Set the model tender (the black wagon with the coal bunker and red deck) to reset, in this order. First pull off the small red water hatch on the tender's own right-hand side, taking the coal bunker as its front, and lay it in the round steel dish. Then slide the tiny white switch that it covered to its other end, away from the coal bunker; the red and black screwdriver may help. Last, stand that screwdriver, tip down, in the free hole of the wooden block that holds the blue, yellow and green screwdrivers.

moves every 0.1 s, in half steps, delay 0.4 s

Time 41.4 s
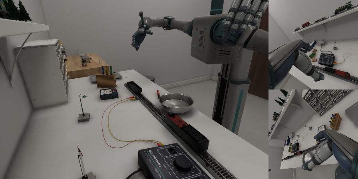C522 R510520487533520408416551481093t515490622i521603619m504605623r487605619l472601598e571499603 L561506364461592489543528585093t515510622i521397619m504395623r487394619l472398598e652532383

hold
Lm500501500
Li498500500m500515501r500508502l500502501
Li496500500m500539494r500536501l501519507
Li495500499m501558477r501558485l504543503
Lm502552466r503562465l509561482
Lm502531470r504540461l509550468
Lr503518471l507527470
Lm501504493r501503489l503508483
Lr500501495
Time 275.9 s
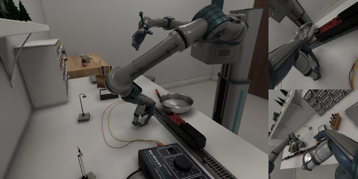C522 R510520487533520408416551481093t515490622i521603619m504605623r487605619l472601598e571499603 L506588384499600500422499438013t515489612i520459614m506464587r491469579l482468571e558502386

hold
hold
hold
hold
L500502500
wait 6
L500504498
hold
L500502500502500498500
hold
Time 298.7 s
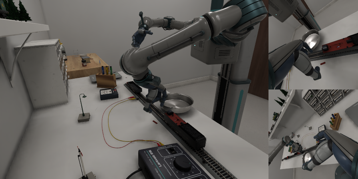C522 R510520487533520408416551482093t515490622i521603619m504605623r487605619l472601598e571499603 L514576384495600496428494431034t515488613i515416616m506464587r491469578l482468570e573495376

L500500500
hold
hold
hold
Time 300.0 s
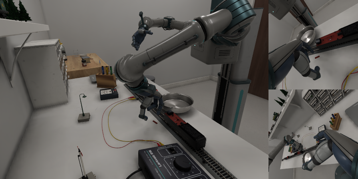C522 R510520487533520408416551481093t515490622i521603619m504605623r487605619l472601598e571499603 L512579381494600495428492431031t515489613i521423617m506464587r491469578l482468570e570497377

Li499505501
Li499505501
Li499505500
Li500505500
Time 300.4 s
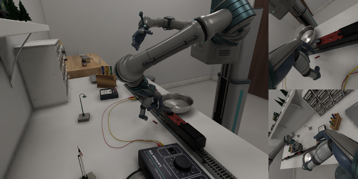C522 R510520487533520408416551481093t515490622i521603619m504605623r487605619l472601598e571499603 L512579381494600495428492431028t515489613i523428619m506464587r491469578l482468570e570497377

L507506503498498500500i500505500
L514512508i500505500
L517516507i499505500
L519516507i499505500
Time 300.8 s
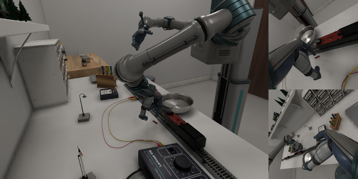C522 R510520487533520408416551481093t515490622i521603619m504605623r487605619l472601598e571499603 L512579381494600495428492431024t515489613i522435620m506464587r491469578l482468570e570497377

L518518509i499506499
L518516509i499508498
L515514507i499508497
L511510506i499508497
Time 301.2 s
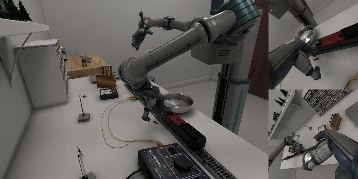C522 R510520487533520408416551481093t515490622i521603619m504605623r487605619l472601598e571499603 L515582382494600494429492431022t515489613i522441620m506464587r491469578l482468570e573497375

Li500508497
Li500507497
Li500505498
hold
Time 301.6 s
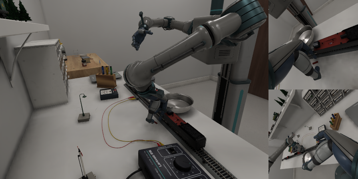C522 R510520487533520408416551481093t515490622i521603619m504605623r487605619l472601598e571499603 L518586384494600494429492431017t515489613i521451617m506464587r491469578l482468570e576499374

hold
L498504502
L496510503
L498510502
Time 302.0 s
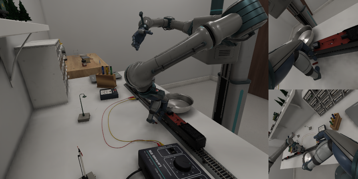C522 R510520487533520408416551481093t515490622i521603619m504605623r487605619l472601598e571499603 L519586384494600494429492430013t515489613i521458614m506464587r491469578l482468570e576499374

L500508500
L500506498
L498504498
L495502497
L493502493
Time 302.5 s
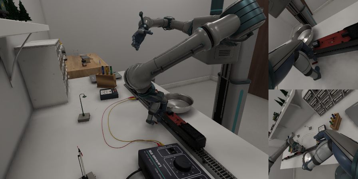C522 R510520487533520408416551481093t515490622i521603619m504605623r487605619l472601598e571499603 L518587385494600494429492431013t515489613i521458614m506464587r491469578l482468570e575499374

L493502493
L493500495i500500501
L493500497
L491502497
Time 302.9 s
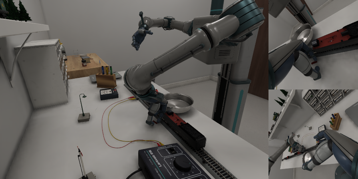C522 R510520487533520408416551481093t515490622i521603619m504605623r487605619l472601598e571499603 L517588384494600494429492431013t515489613i520458614m506464587r491469578l482468570e574499375

L491502497i500499501
L491502497i500498501
L492502499i500496501
L492502501i500495501
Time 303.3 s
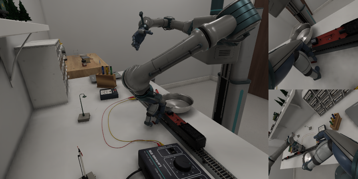C522 R510520487533520408416551481093t515490622i521603619m504605623r487605619l472601598e571499603 L516588383494600494429492431013t515489613i520459614m506464587r491469578l482468570e572500375

L492502501i500495501
L492502501
L492502503
L494502503i500500501
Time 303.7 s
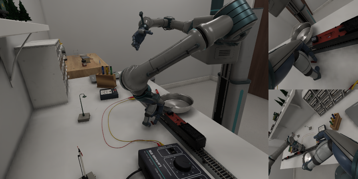C522 R510520487533520408416551481093t515490622i521603619m504605623r487605619l472601598e571499603 L514588383494600494429492430013t515489613i520458614m506464587r491469578l482468570e570500376

L498500500i500505499
L502498498
L506490497i500505498
L506484501i499500500
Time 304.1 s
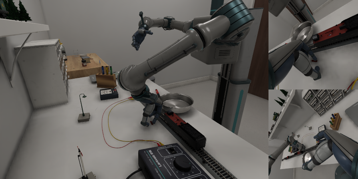C522 R510520487533520408416551481093t515490622i521603619m504605623r487605619l472601598e571499603 L513588383494600494429492431014t515489613i520456614m506464587r491469578l482468570e569500377

L504484501i500498501
L502490500i500497501
L500494500
hold
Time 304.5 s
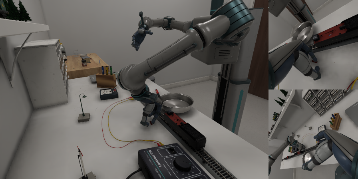C522 R510520487533520408416551481093t515490622i521603619m504605623r487605619l472601598e571499603 L513586383494600494429492430012t515489613i520461613m506464587r491469578l482468570e571499376

hold
hold
L498500500500494500500
L496500503502486500500
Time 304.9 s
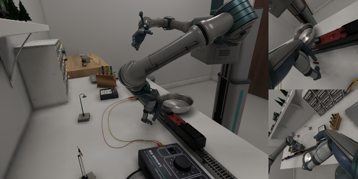C522 R510520487533520408416551481093t515490622i521603619m504605623r487605619l472601598e571499603 L514584383494600494429492430013t515489613i520458614m506464587r491469578l482468570e571498376

L496498503502478500500
L496496503500470500500
L497496505500466500500
L495498505502464500500
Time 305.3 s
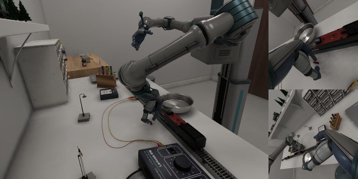C522 R510520487533520408416551481093t515490622i521603619m504605623r487605619l472601598e571499603 L513584383495600494431492428013t515489613i520458614m506464587r491469578l482468570e571498376

L495498505502462502500
L495498505502462502500
L494496503502464500500
L494498503502464500500
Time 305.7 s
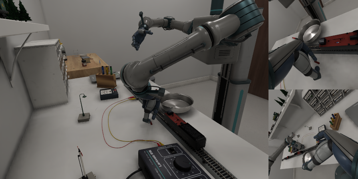C522 R510520487533520408416551481093t515490622i521603619m504605623r487605619l472601598e571499603 L512584384497600494452493413013t515489613i520458614m506464587r491469578l482468570e575500374

L493504505502464500500
L493508507502464500500
L493508507502466500500
L493508505500470502500
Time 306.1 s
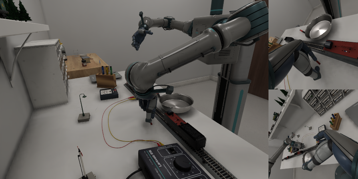C522 R510520487533520408416551481093t515490622i521603619m504605623r487605619l472601598e571499603 L511583385499600494479494403013t515489613i520458614m506464587r491469578l482468570e581502371

L495506505500476502500
L496506503502478500500
L496504503502484500500
L498504502500488500500
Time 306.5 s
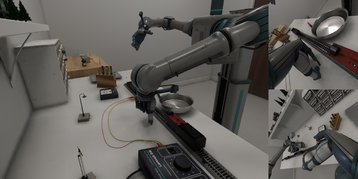C522 R510520487533520408416551481093t515490622i521603619m504605623r487605619l472601598e571499603 L510585387500600495504495400013t515489613i520458614m506464587r491469578l482468570e585505369

hold
L500500500
hold
hold
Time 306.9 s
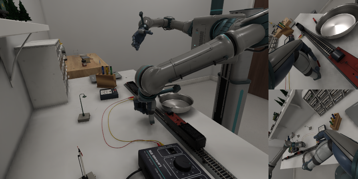C522 R510520487533520408416551481093t515490622i521603619m504605623r487605619l472601598e571499603 L509586388501600495517495402013t515489613i520458614m506464587r491469578l482468570e588506368

hold
L500504502
L498506502
L498506502
L498506500
L500506500
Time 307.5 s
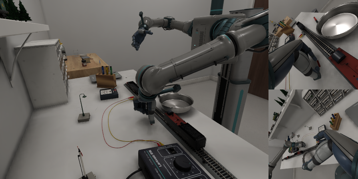C522 R510520487533520408416551481093t515490622i521603619m504605623r487605619l472601598e571499603 L509586388501600495518495402013t515489613i520458614m506464587r491469578l482468570e588506368

L500506500
hold
L500504500
hold
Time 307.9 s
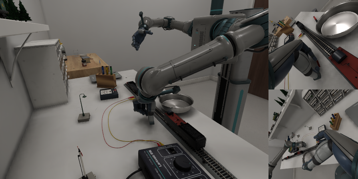C522 R510520487533520408416551481093t515490622i521603619m504605623r487605619l472601598e571499603 L508587388501600495518495402013t515489613i520458614m506464587r491469578l482468570e587506368

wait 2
Lt501499501
Lt502495501
Lt502495501
Lt502495501
Lt502495500
Lt502497500i500501500
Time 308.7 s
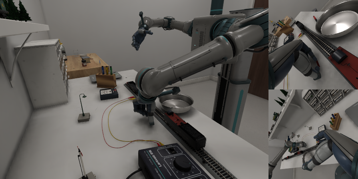C522 R510520487533520408416551481093t515490622i521603619m504605623r487605619l472601598e571499603 L508588388501600495518495402012t516488613i520459613m506464587r491469578l482468570e587506368

Lt504498500
Li500502499
Lt502498500
Lt499497499
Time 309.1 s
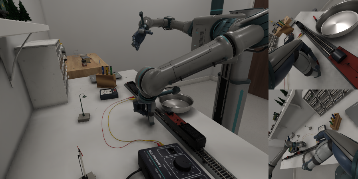C522 R510520487533520408416551481093t515490622i521603619m504605623r487605619l472601598e571499603 L508588388501600495518495402009t517484615i520458614m506464587r491469578l482468570e587506368

Lt499499500i500501499
hold
hold
L502504500
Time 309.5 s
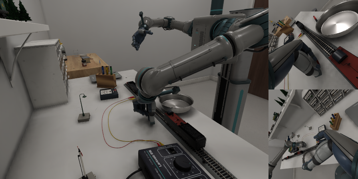C522 R510520487533520408416551481093t515490622i521603619m504605623r487605619l472601598e571499603 L508588388501600495518495402009t519484615i520458614m506464587r491469578l482468570e587506368

hold
L502502500
hold
L500500500
